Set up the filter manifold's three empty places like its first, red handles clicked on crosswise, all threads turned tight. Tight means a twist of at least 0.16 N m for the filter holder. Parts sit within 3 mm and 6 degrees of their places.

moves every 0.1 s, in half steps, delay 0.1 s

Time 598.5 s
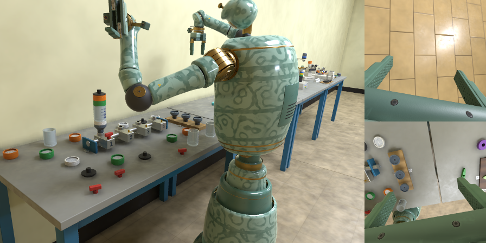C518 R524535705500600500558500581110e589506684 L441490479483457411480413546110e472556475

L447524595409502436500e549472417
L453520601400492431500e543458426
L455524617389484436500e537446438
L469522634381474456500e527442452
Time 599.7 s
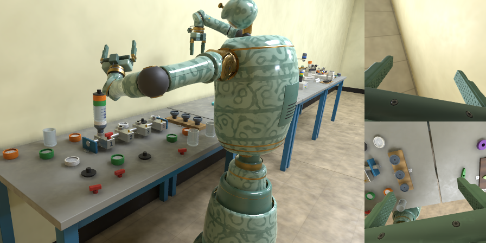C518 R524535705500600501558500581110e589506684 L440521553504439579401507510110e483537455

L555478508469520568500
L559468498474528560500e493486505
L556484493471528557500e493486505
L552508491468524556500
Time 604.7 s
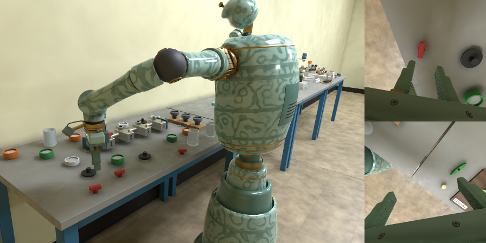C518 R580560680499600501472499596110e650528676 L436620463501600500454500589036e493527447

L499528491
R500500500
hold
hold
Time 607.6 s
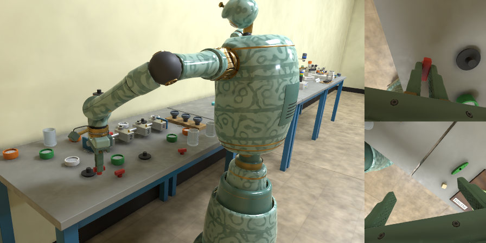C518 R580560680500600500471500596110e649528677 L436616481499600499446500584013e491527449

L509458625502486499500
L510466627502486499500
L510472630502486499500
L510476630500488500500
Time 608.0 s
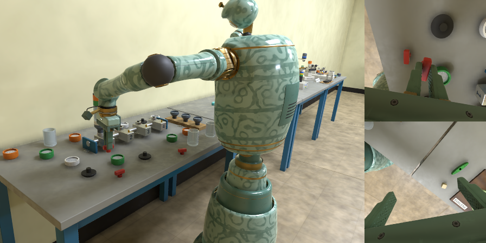C518 R580560680500600500471500596110e649528677 L438609504500600500439500579013e483532455

L510482630500488500500e440528564
L508484631500488500500
L508486631500486500500
L510492630502486499500
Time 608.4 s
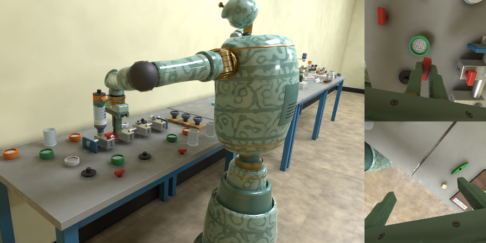C518 R580560680500600500471500596110e649528677 L440605531500600499432500573013e470538471

L510496630503488500500
L510500630501488502500
L512504628500486500500
L511510621500488500500
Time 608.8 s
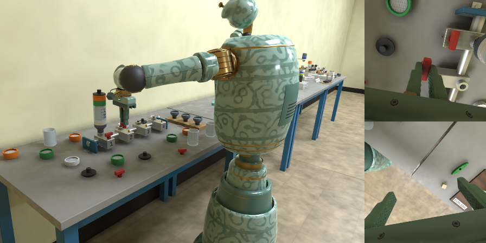C518 R580560680500600500471500596110e649528677 L442605562500600499424501565013e461544493

L509520594501490502500
L505528560501492502500
L502522528
hold
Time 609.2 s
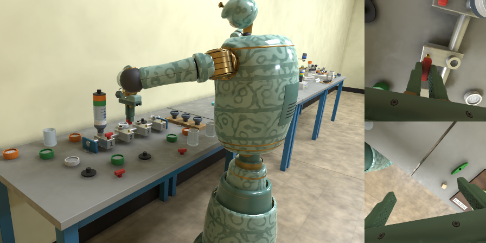C518 R580560680500600500471500596110e649528677 L443609576500600499420500561013e459548507

L500500500
hold
hold
L498504497
L497508495
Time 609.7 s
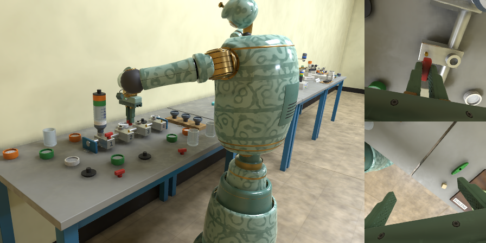C518 R580560680500600500471500596110e649528677 L443610577500600499420500561013e459548507

L498510494
L498508494
L497508495502498499500
L497508495
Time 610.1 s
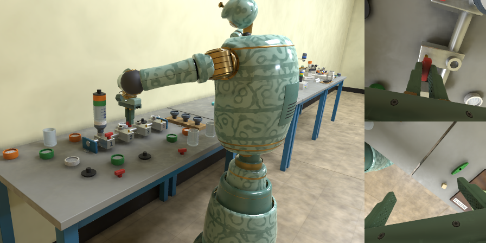C518 R580560680500600500471500596110e649528677 L442612576500600500420500561013e460549506

L497510495500500500500
L497510495
L498510497
L500510497
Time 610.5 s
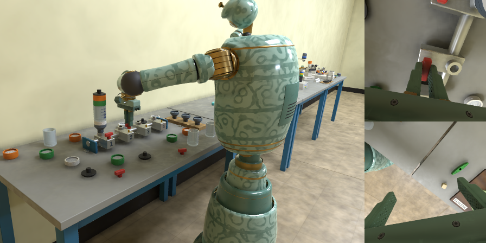C518 R580560680500600500471500596110e649528677 L442614575500600500420500560013e460550506

L502512499
L502512499
L500510500
L500510500
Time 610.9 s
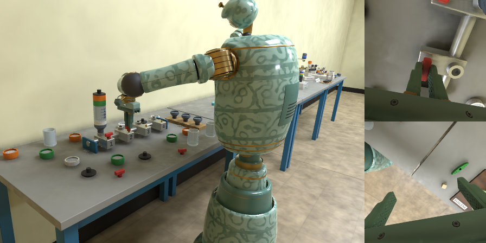C518 R580560680500600500471500596110e649528677 L442617575500600500420500560013e460551506

L500510500
L502512499
L502514499
L500500500
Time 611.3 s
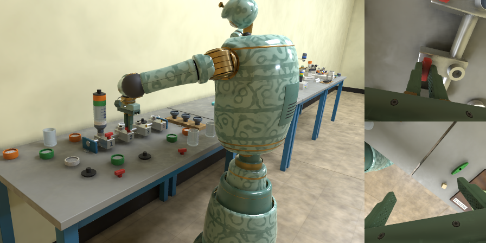C518 R581560680500600500471500596110e649528677 L442618575499600500420500560013e461552506

hold
hold
hold
hold
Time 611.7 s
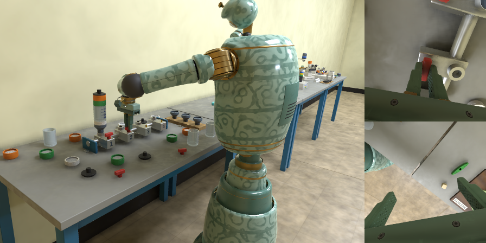C518 R581560680500600500471500596110e649528677 L442618575500600500420500560013e461552506

hold
L502504499
L502510499
L502514499
L502518499
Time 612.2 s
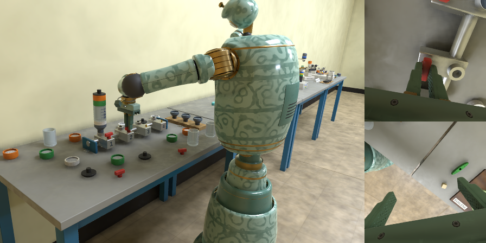C518 R581560679500600500471500596110e649528677 L442618575499600500420500560013e461552506

L502522499
L502524499
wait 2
L500528497
L500530497
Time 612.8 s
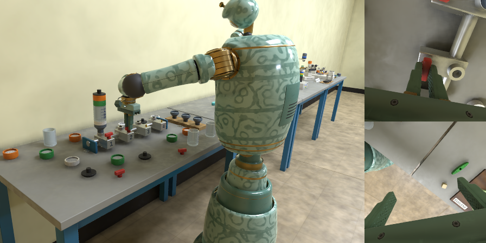C518 R581560679500600500471500596110e649528677 L442618575499600500420500560013e461552506

L502532499
L502534499
hold
hold
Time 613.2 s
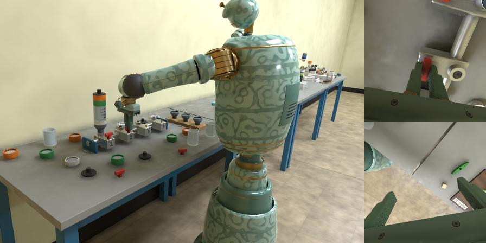C518 R581560679500600500471500596110e649528677 L442619575499600500420499560013e461552506

hold
hold
L499516498
L500506497
L500500500
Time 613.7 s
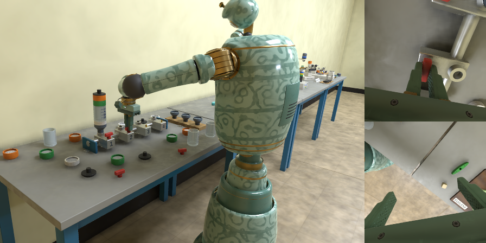C518 R581560680500600500471500596110e649528677 L442619575500600500420500560013e461552506

L500496500
hold
L500494500
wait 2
L500494500500500500513
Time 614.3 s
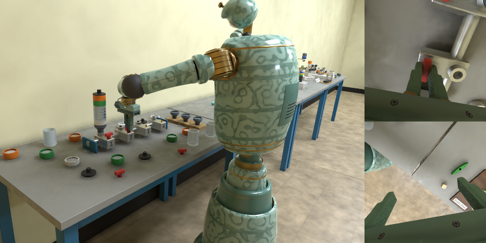C518 R580560680500600500471500596110e649528677 L442619575500600500420500560013e461552506

L500492500
hold
hold
hold
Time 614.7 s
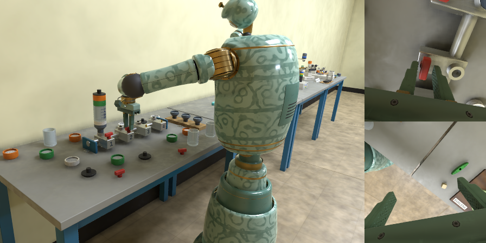C518 R580560680500600500471500596110e649528677 L442618575500600500420500560026e461552506

hold
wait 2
L500468490
L503440476500502500503
L505436441500504500500
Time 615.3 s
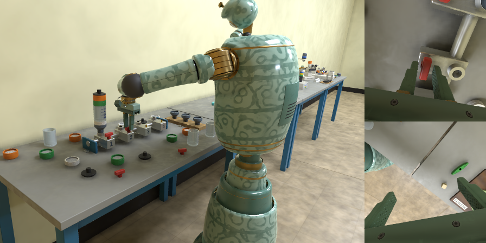C518 R580560680500600500471500596110e649528677 L442614574500600500420500560026e460549503

L508456407500504500503
L508476382500506500500
L511494373499506498503
L513508369499506498500
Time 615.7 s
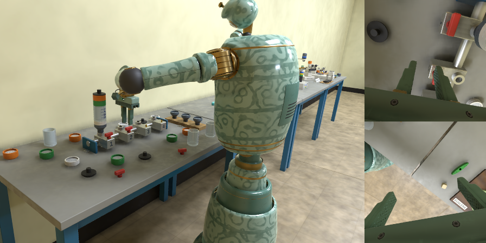C518 R580560680500600500471500596110e649528677 L443606554499600500423499563035e465543482

L513516369500506500500
L512522370500506500500
L511526373499506498500
L512532374499506498500
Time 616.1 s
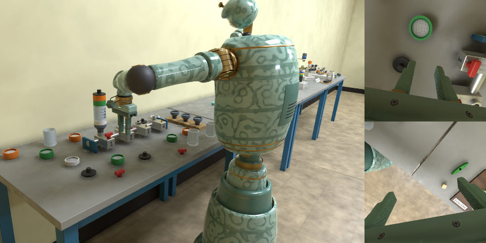C518 R581560679500600500471500596110e649528677 L446611524500600500426500567035e477537461

L512538377500506500500
L511542380500504500500
L510544388498504501500
L508546414498504501500
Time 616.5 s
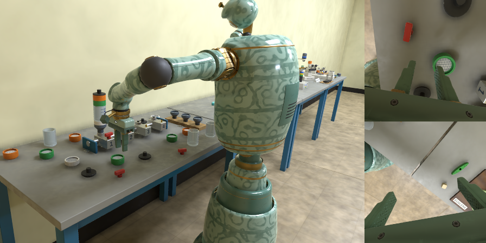C518 R581560680500600500471500596110e649528677 L448618502500600500428500569035e489529450

L506544445500504500500
L503528476
L501510492
hold
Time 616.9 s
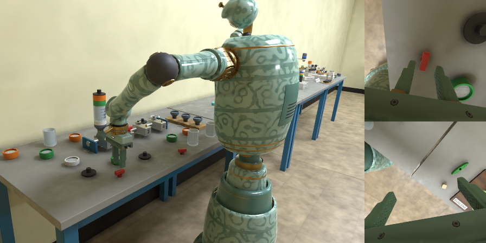C518 R580560680500600500471500596110e649528677 L449626492500600500429500571035e490528450

hold
L501516502500502500500
L501532502
L501536502500502500500
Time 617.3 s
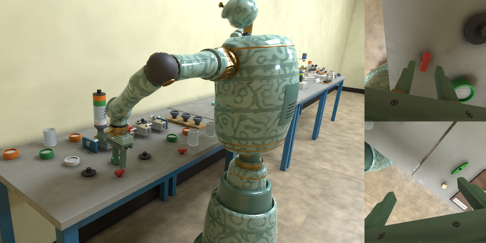C518 R580560680500600500471500596110e649528677 L449629492500600500430500571035e489529450

L501530502
L502520499
L500510500
L500504500
